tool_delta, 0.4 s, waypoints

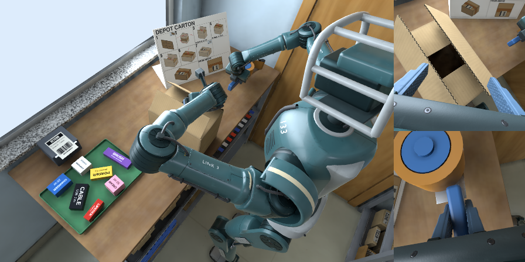R 293 937 970, 26 90 36, 81 -1 -58, 22. L 77 747 650, -12 81 57, 98 0 21, 105. Base. Camera 1038, 7 82 57, 100 -9 0

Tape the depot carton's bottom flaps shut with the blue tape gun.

R511479385506458496478 L499501499500500500500 B500500500
